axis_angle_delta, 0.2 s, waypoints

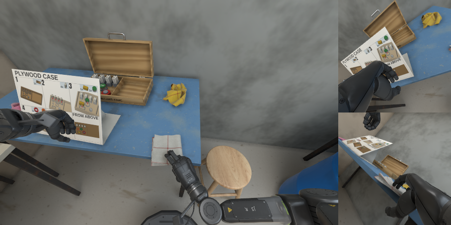R 355 -9 -14, 64 37 -67, 58 34 74, 62, tips 15 8 124, 24 85 125, 6 85 125, -10 40 66, -21 39 60. L 371 342 177, 0 0 -100, -100 -8 0, 17, tips 15 -31 124, 21 -63 125, 4 -63 125, -13 -63 122, -28 -65 109. Base. Head 0 42. Camera 112 1 560, 69 0 -72, 0 -100 0

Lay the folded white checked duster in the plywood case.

right position: -1.0 0.0 0.0; rotation: -0.05 -0.66 0.75 0.1; gripper: 6.2; thumb: 0.0 0.0 0.0; index: 0.0 0.0 0.0; middle: 0.0 0.0 0.0; ring: 0.0 0.0 0.0; little: -0.1 0.0 -0.1
left position: 0.0 0.0 0.0; rotation: -0.01 0.40 -0.92 0.7; gripper: 1.7; thumb: 0.0 0.1 0.1; index: 0.0 0.0 0.0; middle: 0.0 -0.1 0.1; ring: 0.0 0.0 0.0; little: 0.0 0.0 0.0
base: -0.1 -0.1 0.0
head: -0.1 0.0
